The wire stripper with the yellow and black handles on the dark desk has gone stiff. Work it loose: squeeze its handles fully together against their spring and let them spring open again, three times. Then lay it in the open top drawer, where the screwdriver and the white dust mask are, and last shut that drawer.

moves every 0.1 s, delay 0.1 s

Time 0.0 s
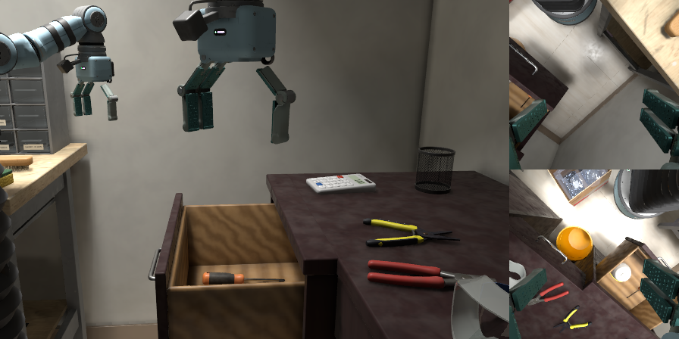C515 R495524384500600500423500564120e463441341 L404539525500600500423500564120e367500481

hold
R501500500
R505499498501501498500
R513497495503502495500
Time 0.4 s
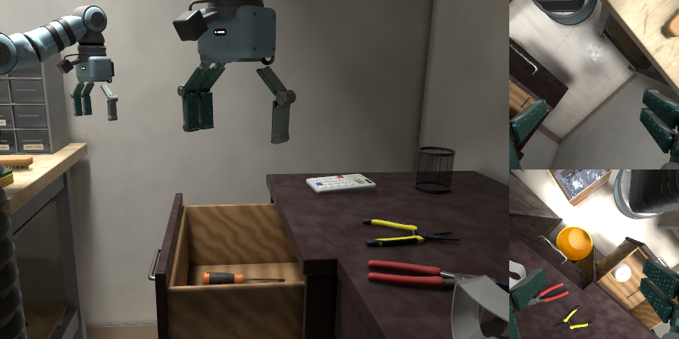C515 R495524384500600500423500564120e463441340 L404539525500600500423500564120e367500481

R522496492505503492500
R530495489506505490500
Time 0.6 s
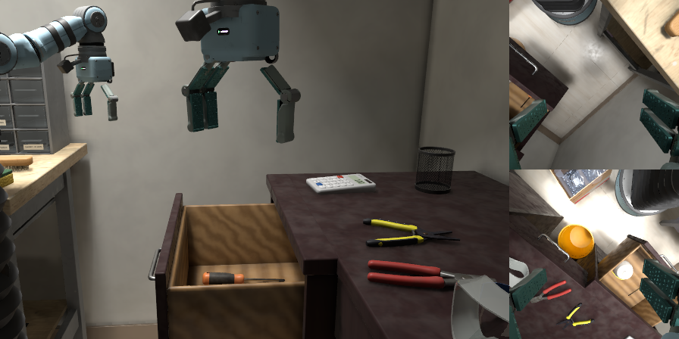C515 R499523383505600503424502565120e463444336 L404539525500600500423500564120e367500481

R538495486507508487500
R545495484509510484500
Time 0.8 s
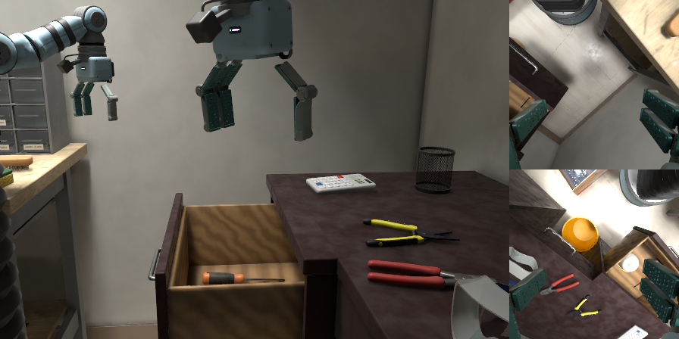C515 R506522381512599507427504568120e463449330 L404539525500600500423500564120e367500481

R550496482510512482500
R553498481512515481500
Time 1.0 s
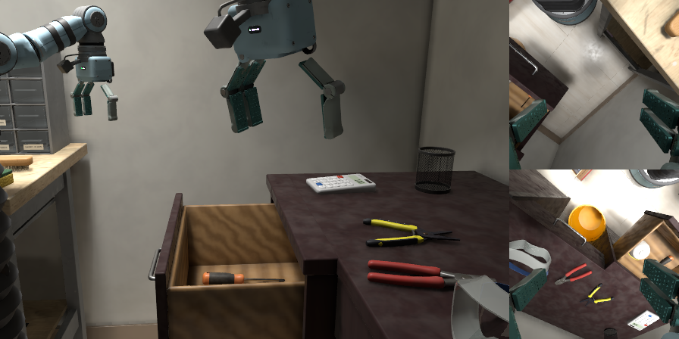C515 R516521377524596514433506574120e463457323 L404539525500600500423500564120e367500481

R554502482513518481500
R554506486514520480500e503565488
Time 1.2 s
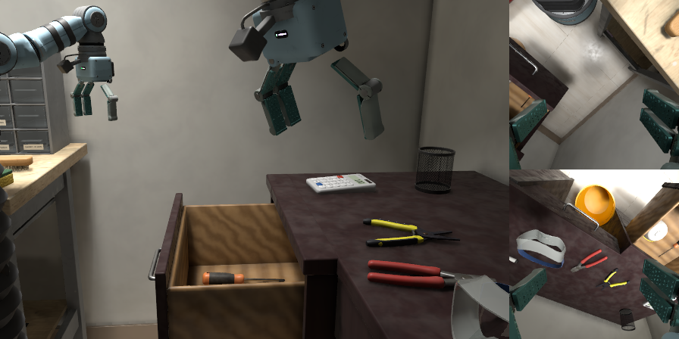C515 R527521373538591519443507582120e464468318 L404539525500600500423500564120e367500481

R551509491514521481500e503571500
R548511500515522482500
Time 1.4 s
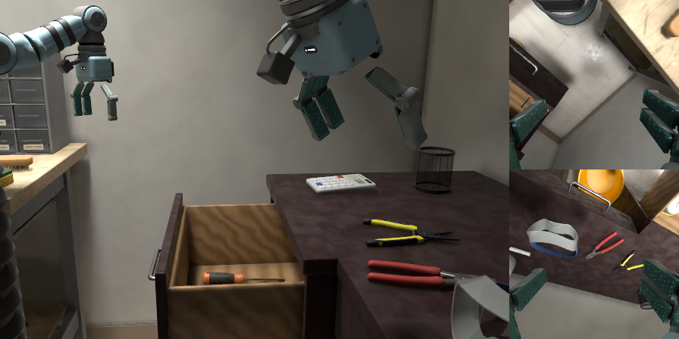C515 R538522370552583522456504589120e464483317 L404539525500600500423500564120e367500481

R544513511515523483500
R538514523515523484500
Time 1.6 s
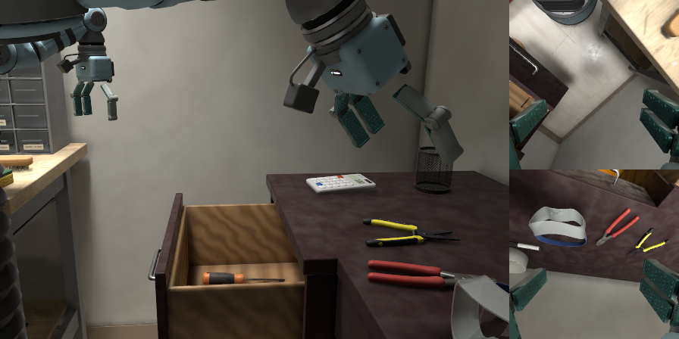C515 R547525370563574522470498595120e465497323 L404539525500600500423500564120e367500481

R531512534514522486500
R522512541511520490500
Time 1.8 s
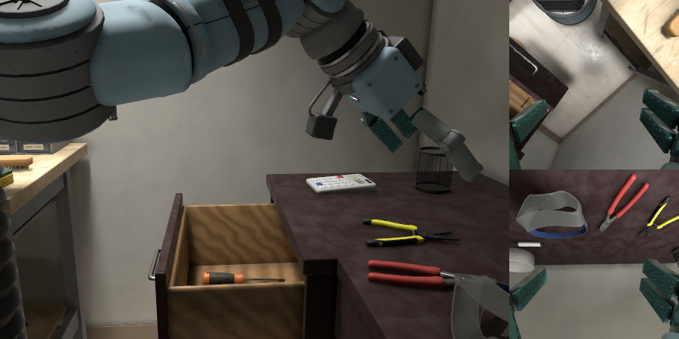C515 R555528376573566519485489598120e467510334 L404539525500600500423500564120e367500481

R513513548506518493500
R504512555502515496500
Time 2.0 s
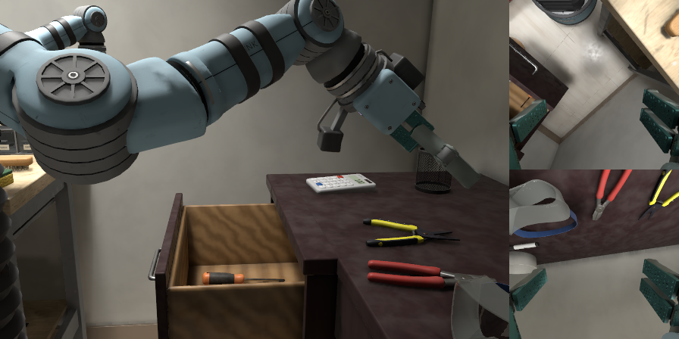C515 R559531384578561513498482598120e467517350 L404539525500600500423500564120e367500481

R495506561499511498500
R488497565497507498500
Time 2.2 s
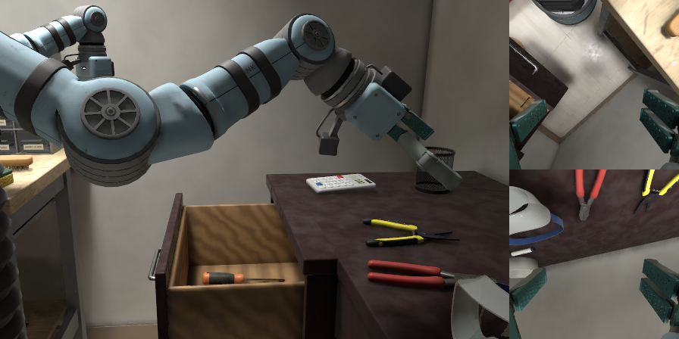C515 R560533396580560505507481598120e466519366 L404539525500600500423500564120e367500481

R482488566496504497500
R479480563495503497500
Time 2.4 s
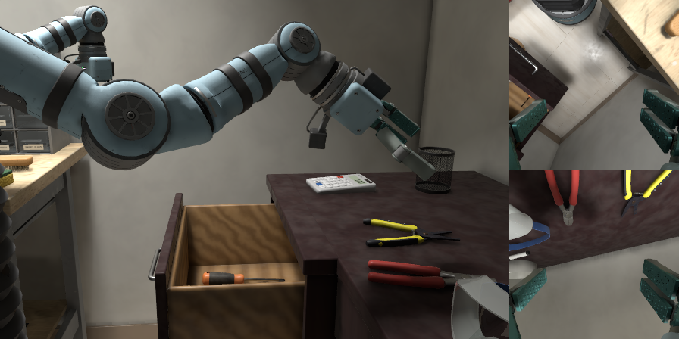C515 R557532410581559500512484598120e463518380 L404539525500600500423500564120e367500481

R477475559495501497500
R479474549496500496500
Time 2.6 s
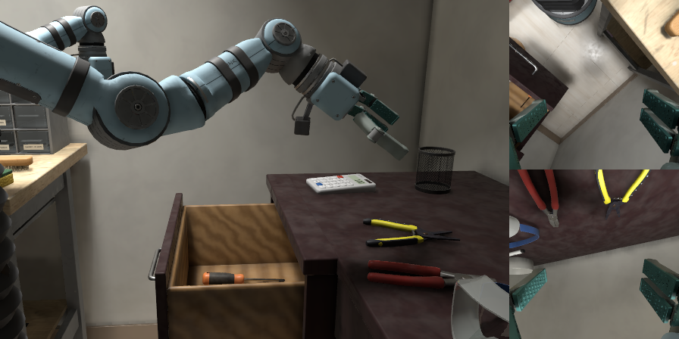C515 R552528423582558496514488598120e460514392 L404539525500600500423500564120e367500481

R481476539497499496500
R485481528498499497500
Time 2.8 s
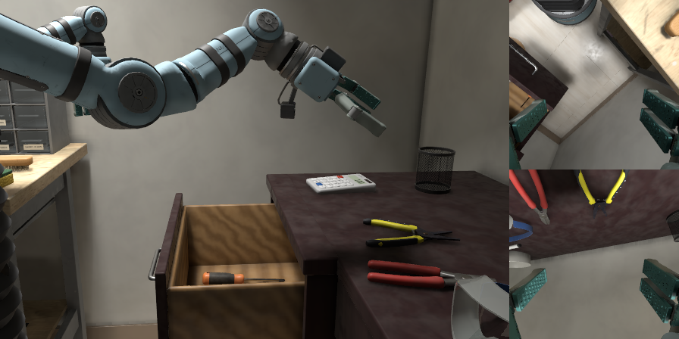C515 R548522433583555494513490599120e457510400 L404539525500600500423500564120e367500481

R491488516499499498500
R496495507
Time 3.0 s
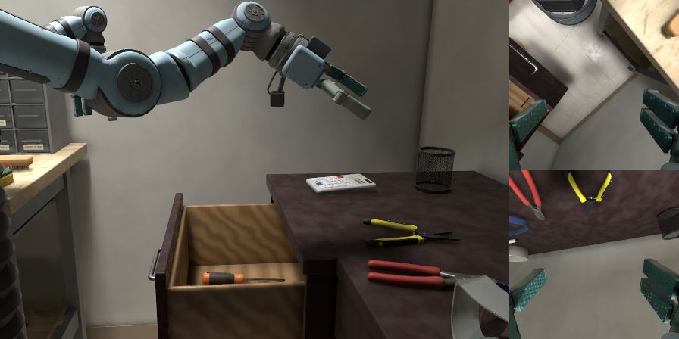C515 R545519438584553494513491599120e455509403 L404539525500600500423500564120e367500481

hold
hold
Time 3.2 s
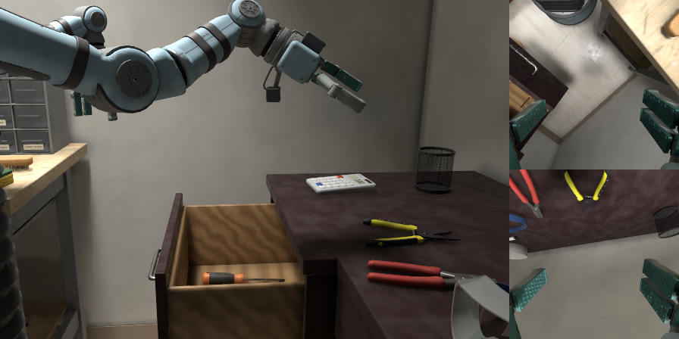C515 R544518438585553494512491599120e455509403 L404539525500600500423500564120e367500481

hold
R500502500 L499502500
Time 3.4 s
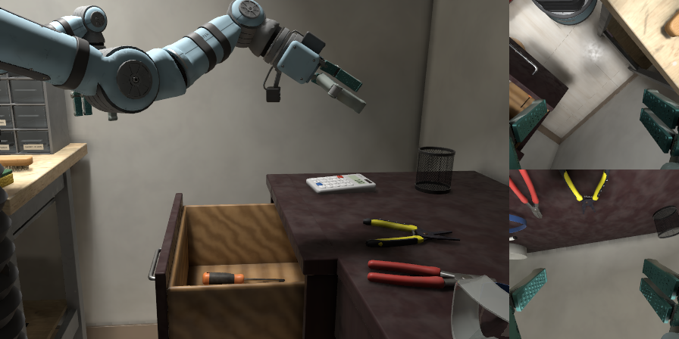C515 R545518438585553494512491599120e455509403 L404539525500600500423500564120e367500481

R500506500e500506500 L499506500e500507500
R500512500e500513501 L500512500e500513500
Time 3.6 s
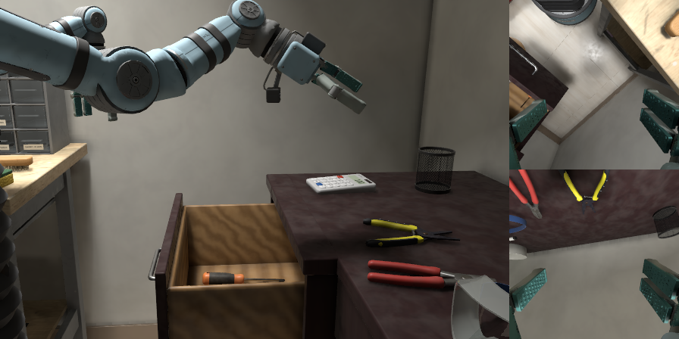C515 R545519438585553494512491599120e455509403 L403540525500600500423500564120e367501481

R500519500e500519501 L500518500e500519500
R500523500e500522500 L501523500e500523500
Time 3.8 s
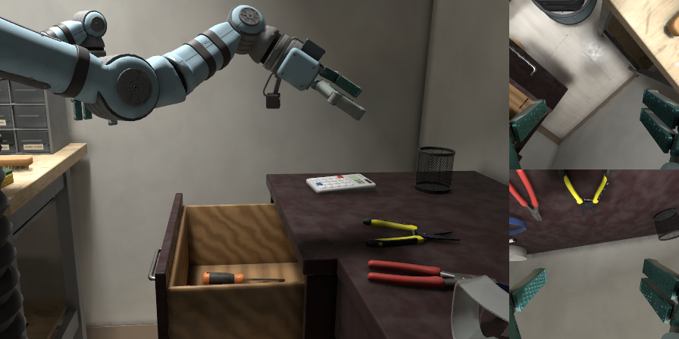C515 R545523438585553494512491599120e455513403 L403544525500600500423500564120e367505481

R500527500e499524500 L500527500e500525499
R500525500e499523500 L500525499e500524499
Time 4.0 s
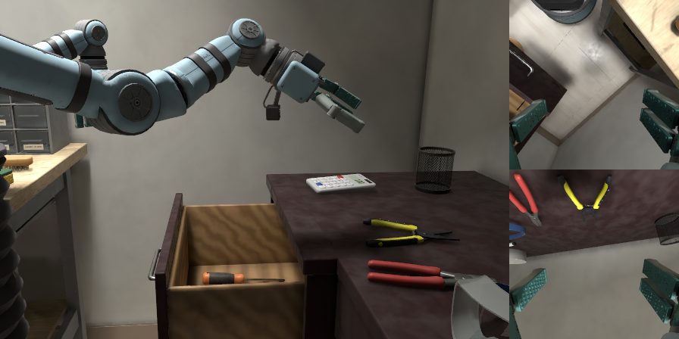C515 R545529439585553494512491599120e455519403 L404550525500600500423500564120e367510481

R500521500e500521500 L500521500e500522500
R500521500e500522500 L500521500e500522500
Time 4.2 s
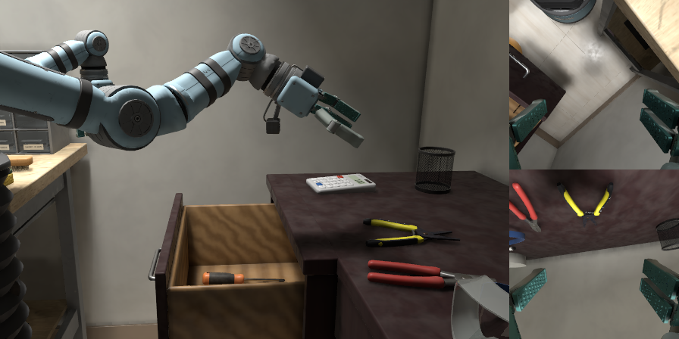C515 R545534439585553494512491599120e455523403 L404554525500600500423500564120e367515481

R500522500e500523500 L499523500e500523500
R500522500e500523500 L500522500e500523500
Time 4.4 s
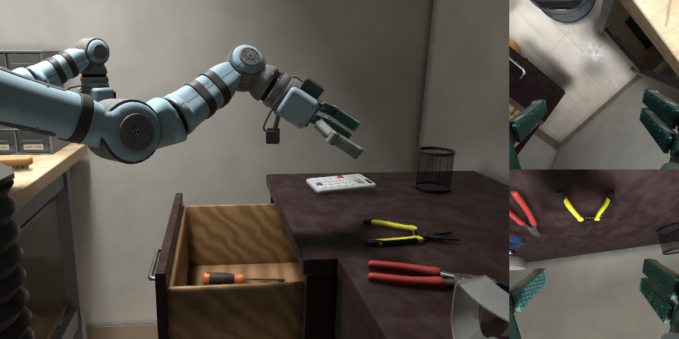C515 R545539439585553494512491599120e455528403 L404559525500600500423500564120e367520481

R500522500e500523500 L500523500e500523500
R499523499e500524500 L500523499e500523500
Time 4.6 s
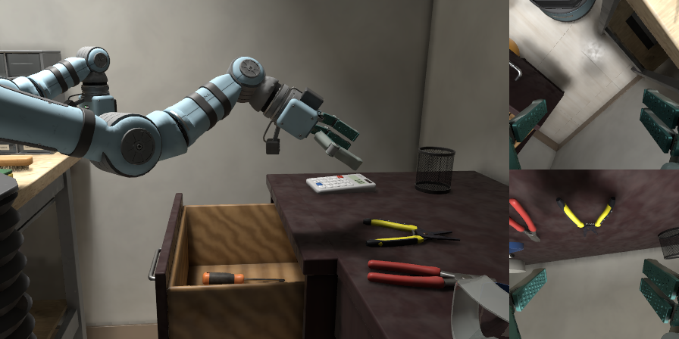C515 R545543439585553494512491599120e455533403 L404564525500600500423500564120e367525481

R499522499e500522500 L500522499e500522500
R500520500e500520500 L500519500e500520500
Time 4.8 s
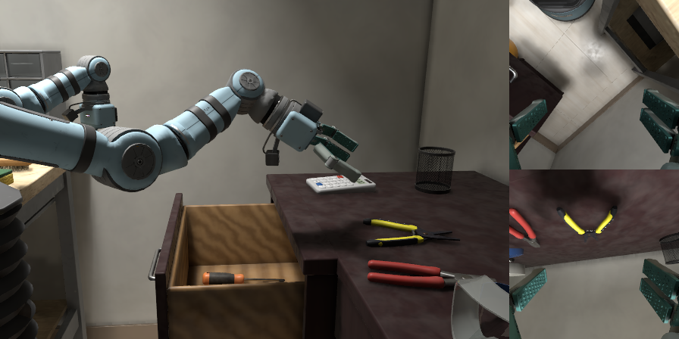C515 R545548438585553494512491599120e455538403 L404569525500600500423500564120e367530481

R500520500e500520501 L499520500e500521500
R500520500e500521501 L499521500e500521500
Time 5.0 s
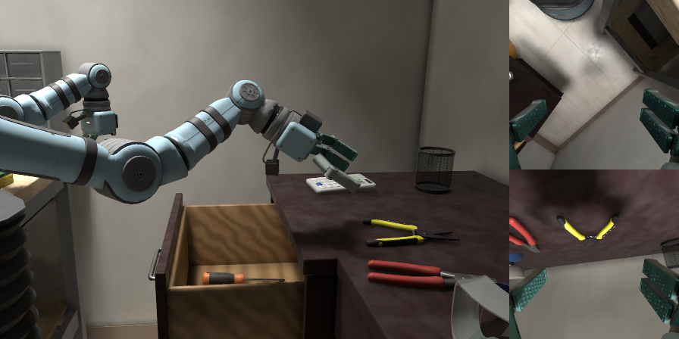C515 R545553438585553494512491599120e455542403 L404573525500600500423500564120e367534481

R500520500e500521501 L500520500e500520500
R500520500e500521501 L500520500e500520500
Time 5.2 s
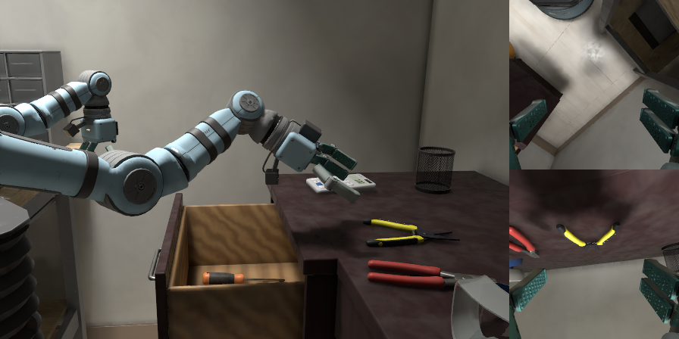C515 R545557439585553494512491599120e455546403 L404578525500600500423500564120e367538481

R500518500e500520501 L500518500e500520500
R500512500e501516501 L500512500e501516501
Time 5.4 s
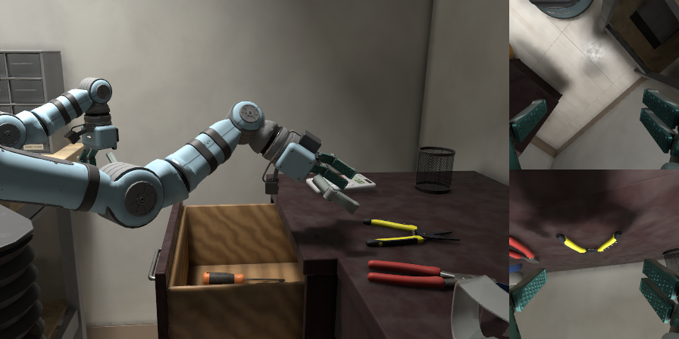C515 R545561439585553494512491599120e455551403 L404582525500600500423500564120e367543481

R499507500 L500506500
hold
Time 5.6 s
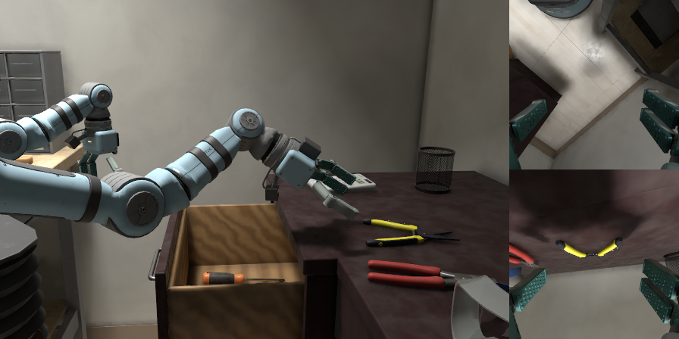C515 R545563439585553494512491599120e455553403 L404583525500600500423500564120e367545481

hold
hold
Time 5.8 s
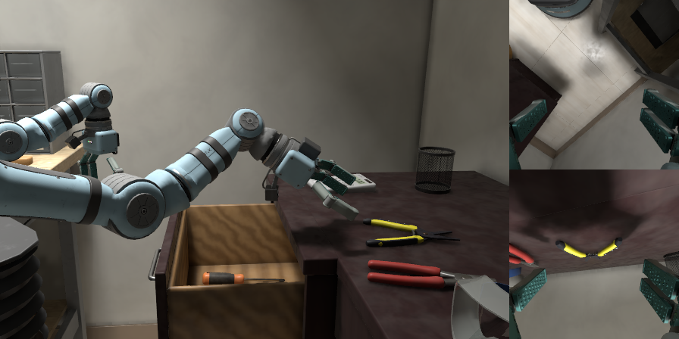C515 R545562439585553494512491599120e455553403 L404583525500600500423500564120e367544481

hold
R513508498500498500500 L500501500
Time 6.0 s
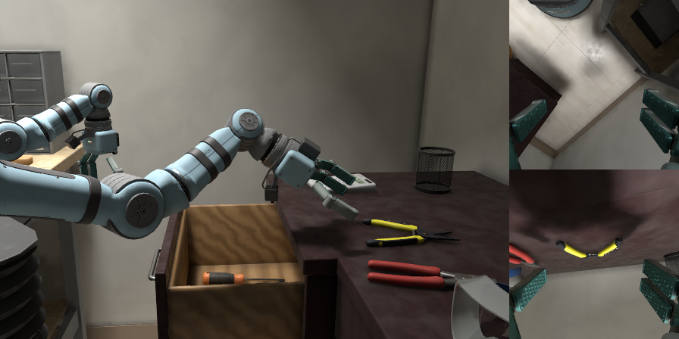C515 R545562439585553494512491599120e455553403 L404583525500600500423500564120e367544481

R526514495499496500500
R530517494500495500500
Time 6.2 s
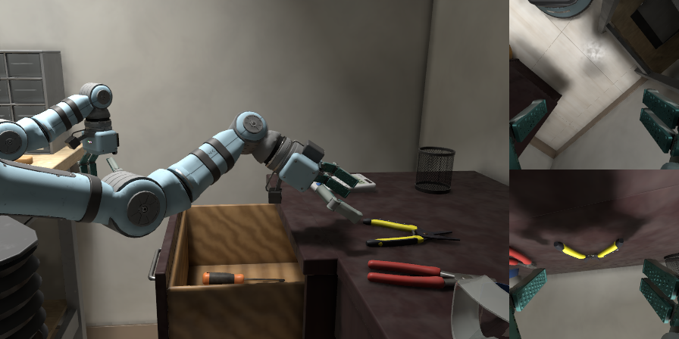C515 R550565438585553496510492599120e457550402 L404583525500600500423500564120e367545481

R526517495500495500500
R518516497500496499500
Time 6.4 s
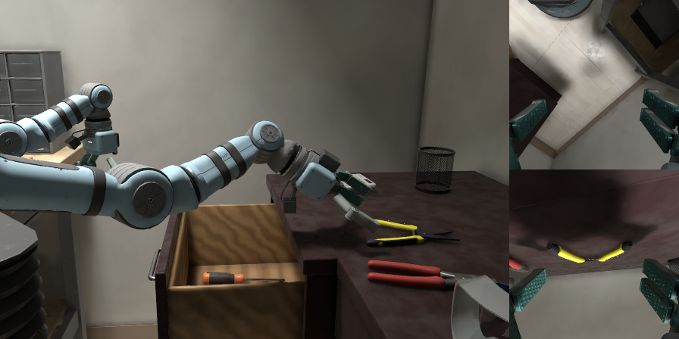C515 R555569437585553499507492599120e460547401 L404583525500600500423500564120e367545481

R511515498500497499500
R506513499
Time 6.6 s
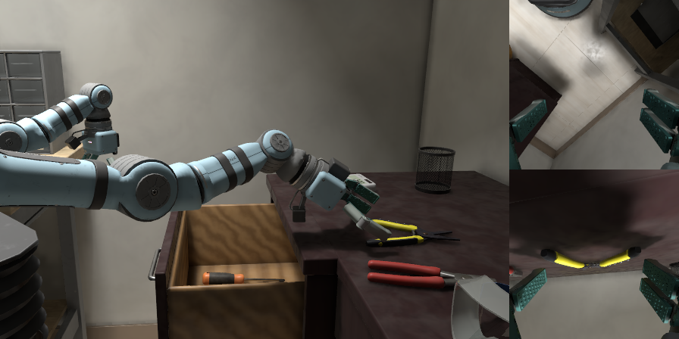C515 R558572436585553500505492600120e461545400 L404583525500600500423500564120e367545481

R503511499
R501506500
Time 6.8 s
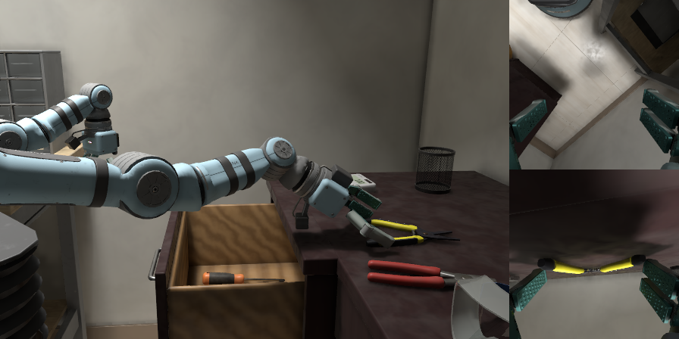C515 R558574436585552501504492600120e461544400 L404583525500600500423500564120e367545481

hold
hold
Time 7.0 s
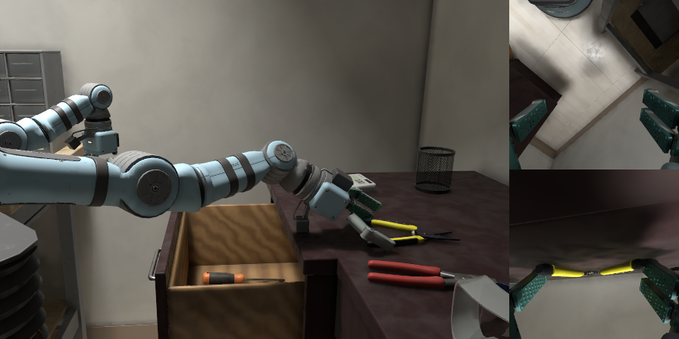C515 R559575436585552501504492600120e461544400 L404583525500600500423500564120e367545481

R498499500501500500479
R495497500501500500460
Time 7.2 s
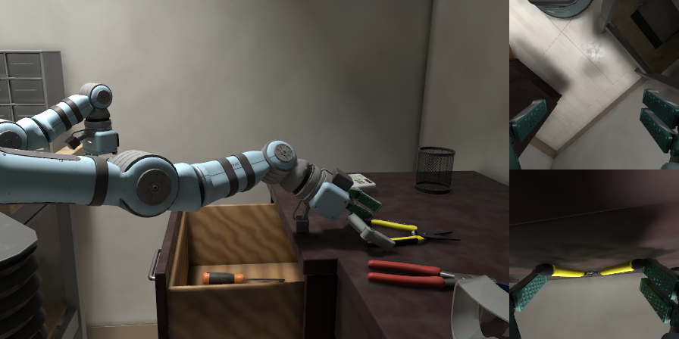C515 R558575436585552501504491600120e461545400 L404583525500600500423500564120e367545481

R493495499502500500460
R493495499503500500460
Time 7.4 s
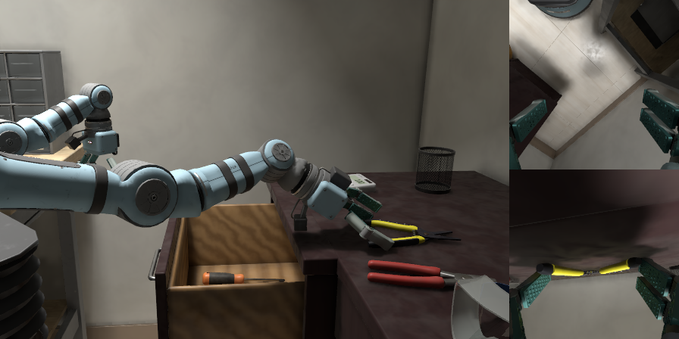C515 R557573436585553502504490599097e460549399 L404583525500600500423500564120e367545481

R495497499504500500460
R496499498504500500490
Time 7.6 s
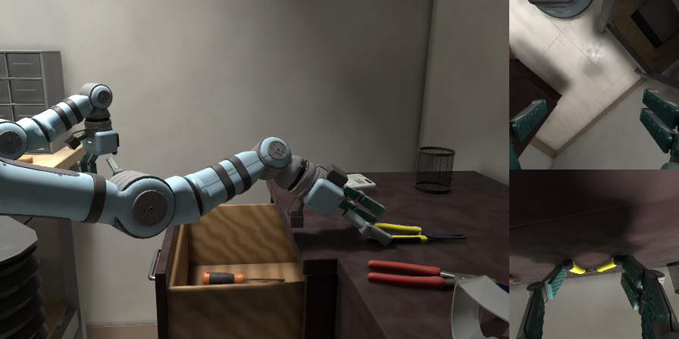C515 R555572436585552504504487599058e460552398 L403583525500600500423500564120e367545481

R498501498503500500492
R500500499501500500490
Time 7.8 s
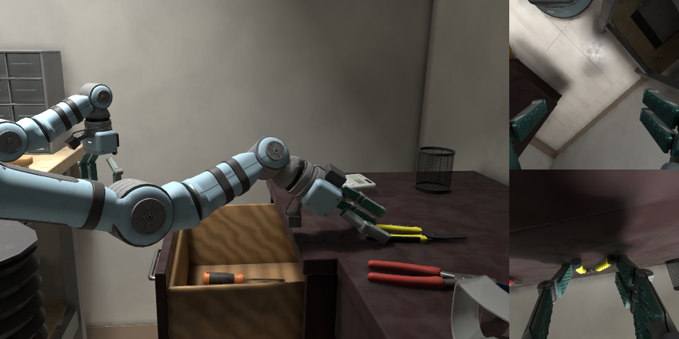C515 R555572436585552505503484599067e460554396 L404583525500600500423500564120e367545481

hold
R500500500500500500490
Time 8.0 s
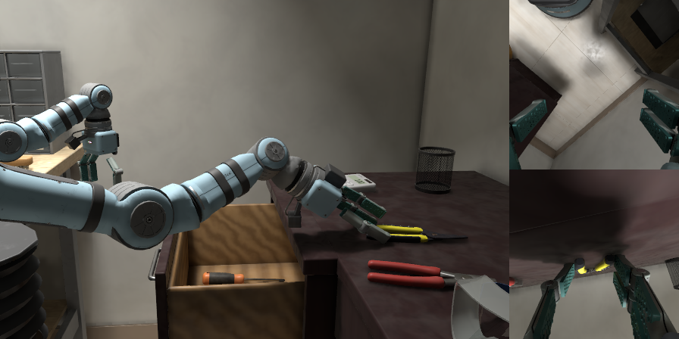C515 R555572436585552505503484599052e460554396 L404583525500600500423500564120e367545481

R500500500500500500490
hold
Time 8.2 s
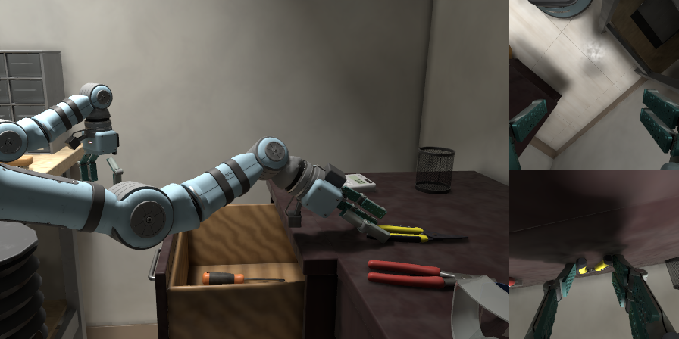C515 R555572436585552506503484599050e460554396 L404583525500600500423500564120e367545481

hold
R500501499
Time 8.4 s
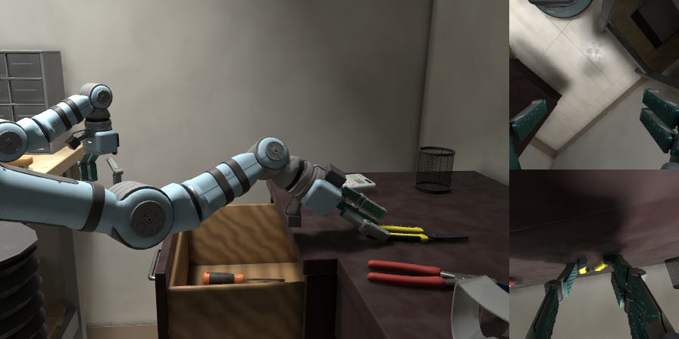C515 R555572436585552506503484599049e460554396 L404583525500600500423500564120e367545481

hold
R500501499499500500490
hold
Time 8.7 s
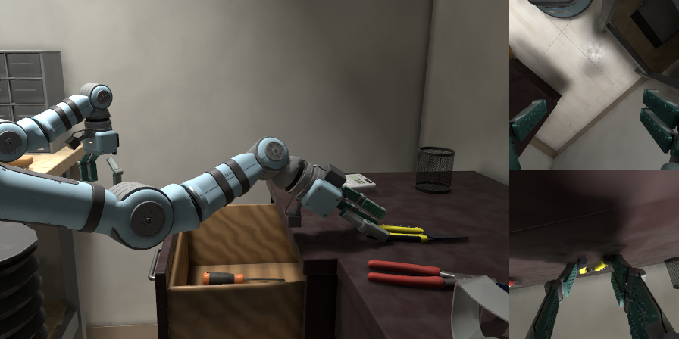C515 R555572436585552506503484599049e460554396 L404583525500600500423500564120e367545481

hold
R500501500500500500516
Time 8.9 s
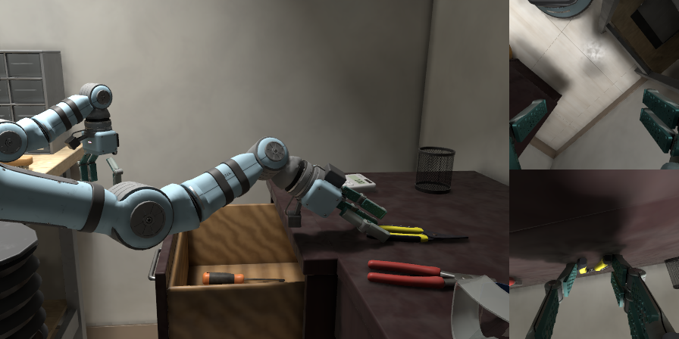C515 R555572436585552506503484599049e460554396 L404583525500600500423500564120e367545481

R500501500499500500540
R502502500497500500500
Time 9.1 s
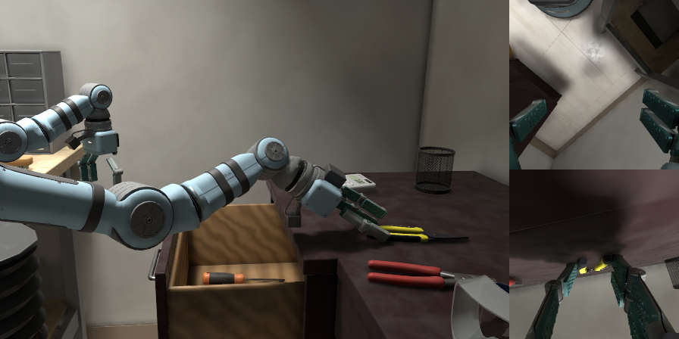C515 R555572436585552506503484599052e460554396 L404583525500600500423500564120e367545481

R504502501495500500540
R506503501495501500538
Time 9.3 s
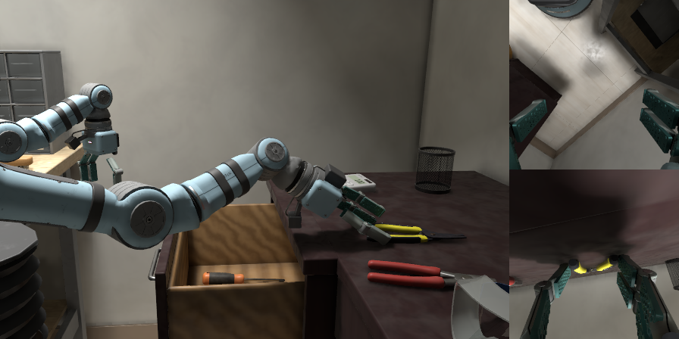C515 R556573436585552504503487599084e460552397 L404583525500600500423500564120e367545481

R505503501497500500526
R503502501
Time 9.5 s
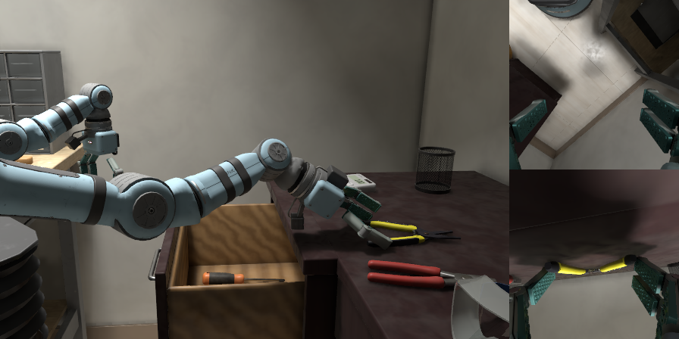C515 R557574436585552502504490599116e460549399 L404583525500600500423500564120e367545481

R501501500499500500479
R500499500
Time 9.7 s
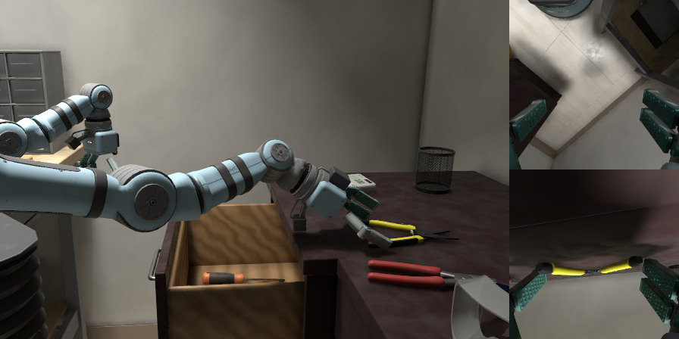C515 R557574436585552502504491600120e461548399 L404583525500600500423500564120e367545481

R498499500501500500460
R496498500502500500465
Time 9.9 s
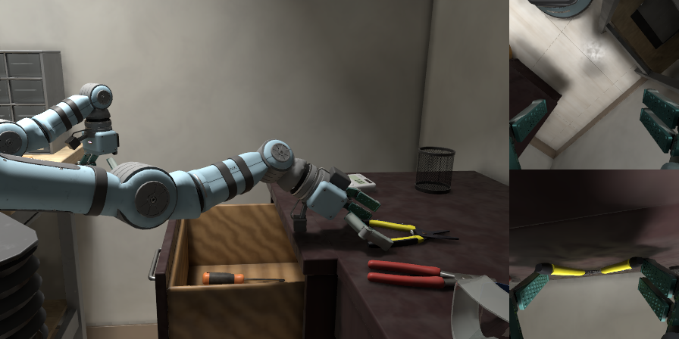C515 R557574436585552501504491600104e460548399 L404583525500600500423500564120e367545481

R495499498502500501460
R496500497503500501490
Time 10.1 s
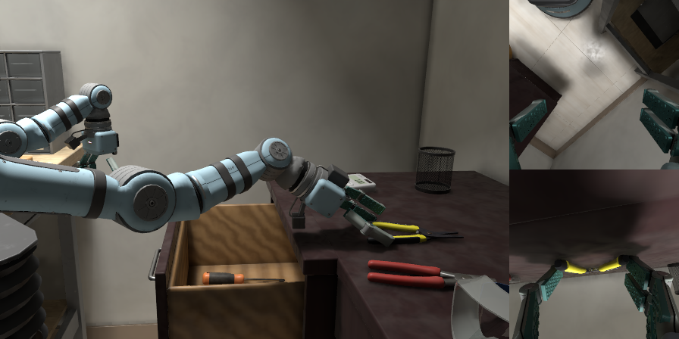C515 R556573437585552503504489599073e460551398 L403583525500600500423500564120e367545481

R497500497504500500490
R498501498503500500490
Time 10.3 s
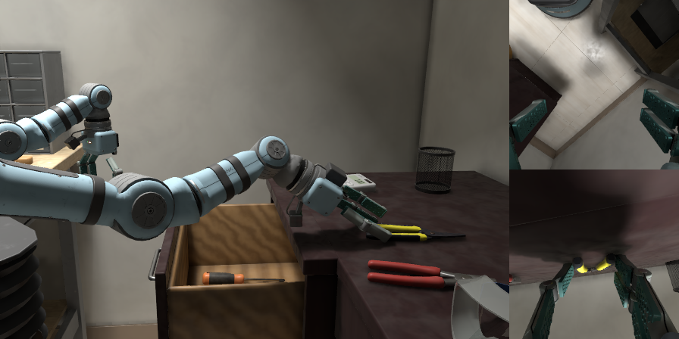C515 R555572436585552504503486599060e460554397 L404583525500600500423500564120e367545481

R499500499501500500490
R500501499499500500490
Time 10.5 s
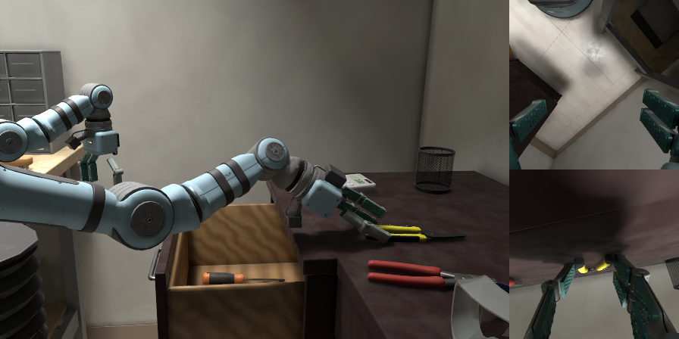C515 R555572436585552506503484599050e460554396 L404583525500600500423500564120e367545481

hold
hold
